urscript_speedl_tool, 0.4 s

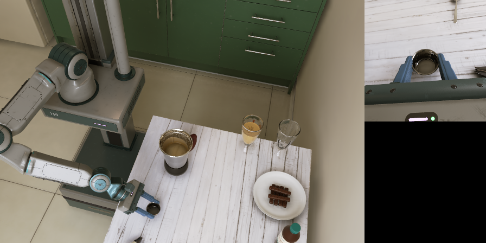R -102 1218 487, 78 57 -24, -29 0 -96, 45. Camera 1259, 0 81 59, 100 0 0

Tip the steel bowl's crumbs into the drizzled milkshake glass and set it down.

speedl(in_tool([-0.036, -0.001, 0.021, 0.00, 0.00, 0.00]), a=5)
rq_move(173)
